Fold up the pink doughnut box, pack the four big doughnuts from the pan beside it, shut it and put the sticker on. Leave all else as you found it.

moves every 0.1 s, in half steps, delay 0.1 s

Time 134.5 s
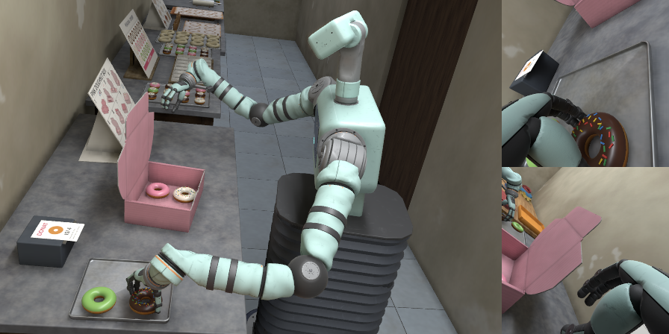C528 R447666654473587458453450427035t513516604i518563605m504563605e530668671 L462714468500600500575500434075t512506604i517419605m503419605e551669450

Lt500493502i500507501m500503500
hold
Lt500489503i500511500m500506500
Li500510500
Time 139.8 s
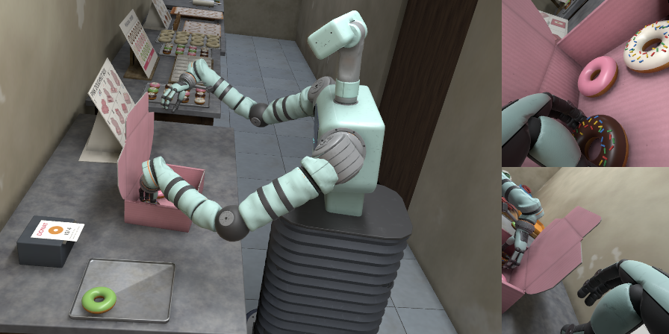C528 R447666654473587458453450427035t513516604i518563605m504563605e531668671 L446714567500600500546500411061t512501605i517428605m503427605e510674499

Lt500498500i500502500m500501500
Lt500501500i500499500m500499500
Lt500501500i500498500m500498500
Lt500502500i500498500m500497500
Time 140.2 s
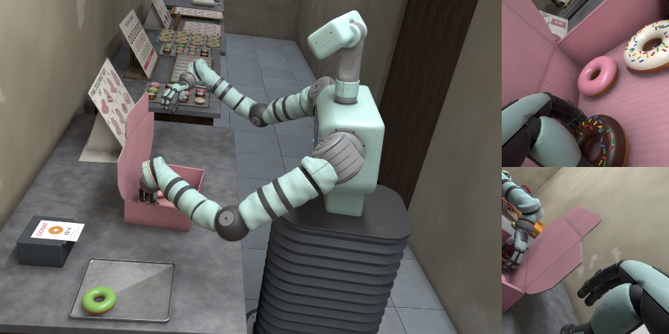C528 R447666654473587458453450427035t513516604i518563605m504563605e530668671 L445714567500600500546500411064t512503605i517427605m503427605e510674499

Lt500502500i500497500m500497500
Lt500506499i500493500m500493500
Lt500511495i500485498m500485499
Lt501515493i500481495m500481497
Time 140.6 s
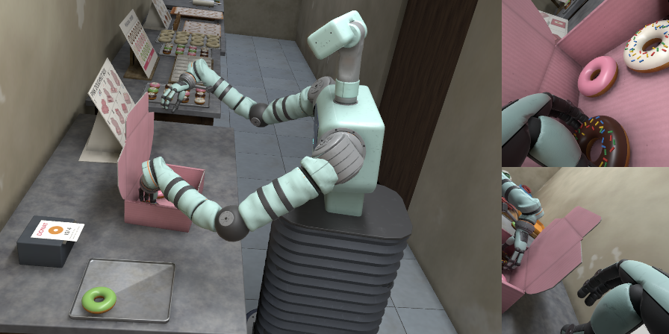C528 R447666654473587458453450427035t513516604i518563605m504563605e531668671 L446714567500600500546500411074t512507604i517421605m503421605e510674499

Lt500512494m500485496
Lt499507496
Lt500502499i501497498
Lt501499501
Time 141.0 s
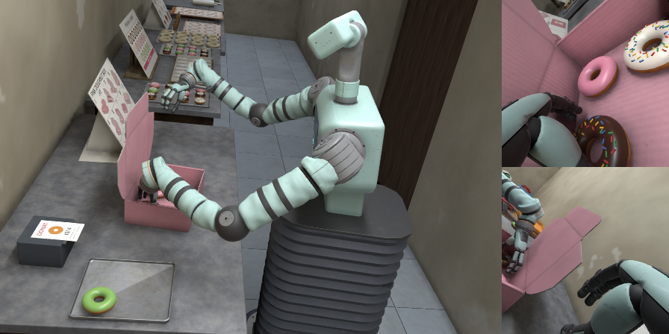C528 R447666654473587458453450427035t513516604i518563605m504563605e531668671 L446714567500600500546500411081t512521598i517404601m503404602e510674499

Lt501498501
Lt500498500
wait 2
L503494497
L503488497
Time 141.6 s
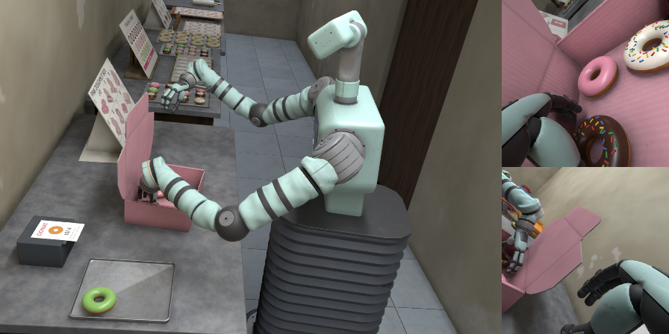C528 R447666654473587458453450427035t513516604i518563605m504563605e531668671 L446714567500600500546500411081t513518599i518404600m503403601e510674499

L502468499
L502446499
L502428499
L505416493
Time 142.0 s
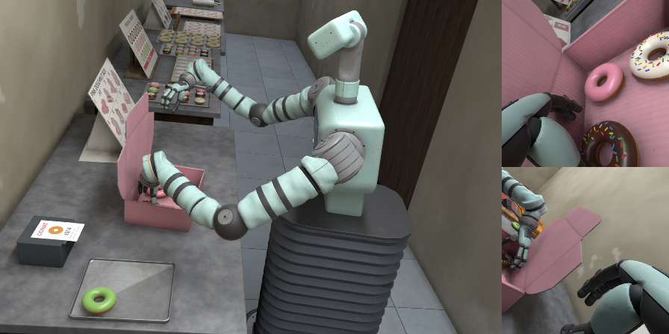C528 R447666654473587458453450427035t513516604i518563605m504563605e531668671 L445708567500600500546500411081t512518599i518404600m503403601e509672498

L516414466494500499500
L526424437489498499500
L523444414490496500500e508476437
L515466398493492501500e521486434
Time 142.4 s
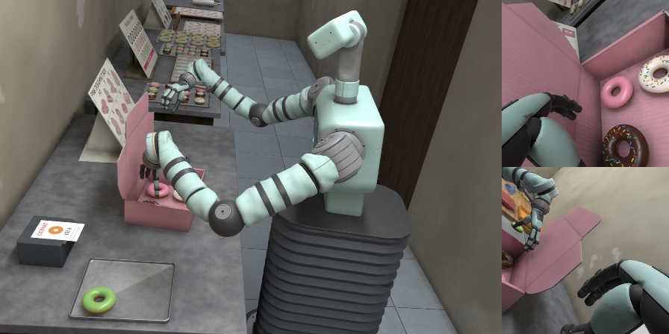C528 R447666655473587458453450427035t513516604i518563605m504563605e531668671 L448690560499600496547496412081t512518599i518404600m503403601e506664490

L503486389494490499500e528492433
L494504389497490500500
L487516389500488500500
L484520392503486500500
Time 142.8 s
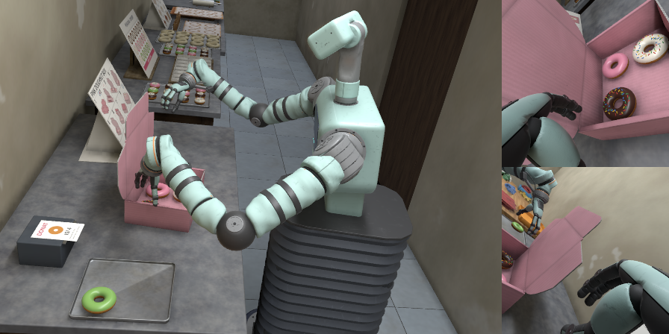C528 R447666654473587458453450427035t513516604i518563605m504563605e530669672 L449687537499600492553494415081t512518599i518404600m503403601e513663474

L482524393504486502500
L481526394503488503500
L479528396503488503500e528510480
L479528396504486502500e523510487
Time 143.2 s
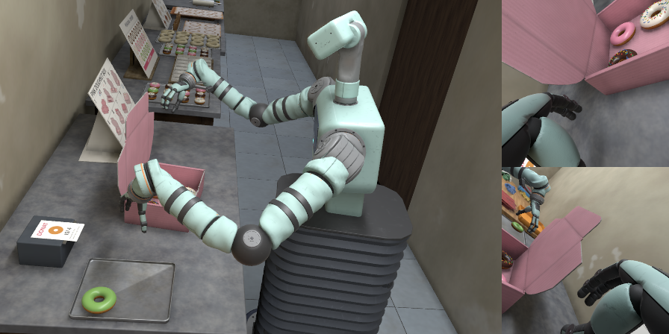C528 R447666654473587458453450427035t513516604i518563605m504563605e530668672 L444693513498600495561497421081t512518599i518404600m503403601e521664464

L479528396503486500500
L481524397503488500500
L484520395503488500500
L485514393503488500500
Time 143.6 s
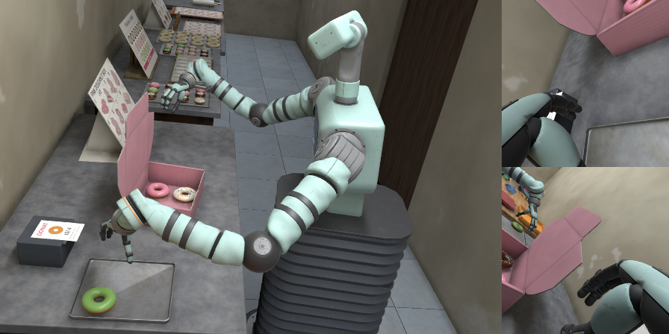C528 R447666654473587458453450427035t513516604i518563605m504563605e530668671 L439699490498600498568500427081t512518599i518404600m503403601e526664461

L487504392502488499500
L490494400500490497500
L498492440
hold
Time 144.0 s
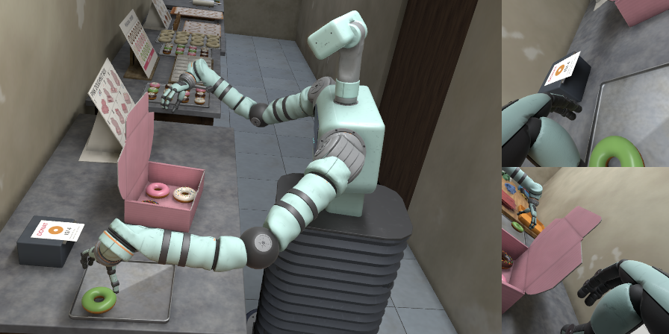C528 R447666654473587458453450427035t513516604i518563605m504563605e530668671 L436701466500600501574501433081t512518599i518404600m503403601e523660460

hold
L503496503
hold
hold
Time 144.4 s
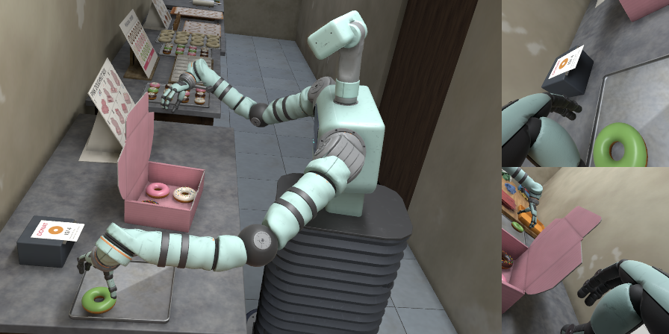C528 R447666654473587458453450427035t513516604i518563605m504563605e530668671 L436701464500600500575500433081t512518599i518404600m503403601e523659460

hold
L503496503
hold
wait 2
L503526503t500495503i500504503m500506503
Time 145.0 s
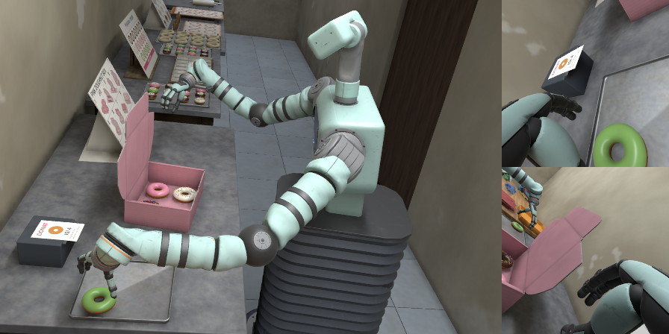C528 R447666654473587458453450427035t513516604i518563605m504563605e530668671 L436701464500600500575500433081t512518599i518404600m503403601e523659460

L501556504t500490505i500509505m500511504
L501556504t500490505i500511505m500512503
L501542504t500490503i500513503m500511501
L501524502t500490501i500510501m500511500
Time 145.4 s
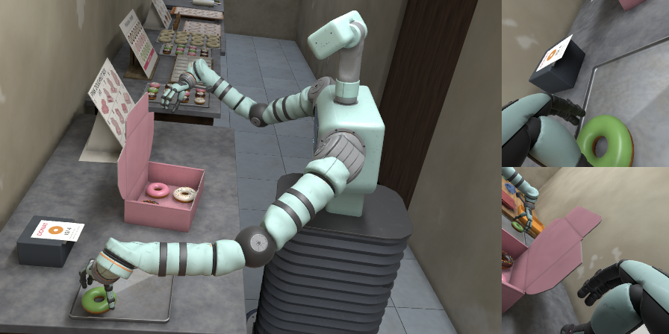C528 R447666654473587458453450427035t513516604i518563605m504563605e530668671 L436712465500600501575500433081t512509604i518413604m503414605e522662463

L503510500i500509500m500511500
Lt500503499i500499500m500501500
Lt500495502i499503501m500501501
Lt501489502i499505501m501501500
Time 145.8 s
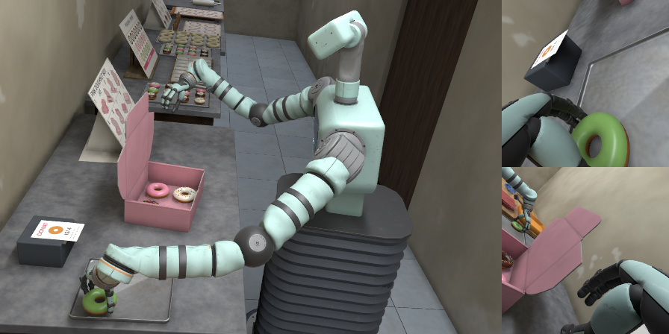C528 R447666654473587458453450427035t513516604i518563605m504563605e530668671 L436714465500600500575500433074t512506604i518419605m503420605e522664464

Lt501485502i500509501m501503500
Lm500504500
hold
Lt500489501m500504500
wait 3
L501490502
L501480502
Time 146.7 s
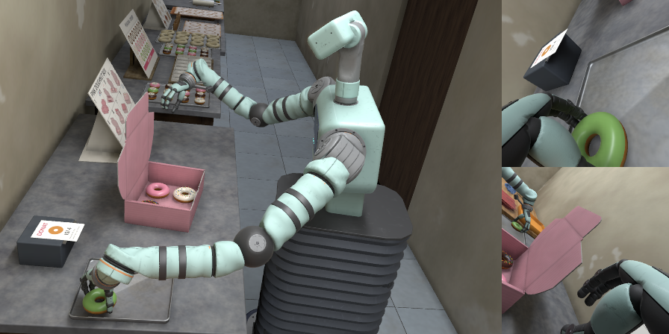C528 R447666654473587458453450427035t513516604i518563605m504563605e530668671 L436714465500600500575500433068t512502605i518421606m503421605e522664464

L503464500t500489501i499508500m500504500
L506454508
L520460543500504500500
L535472580500508500500
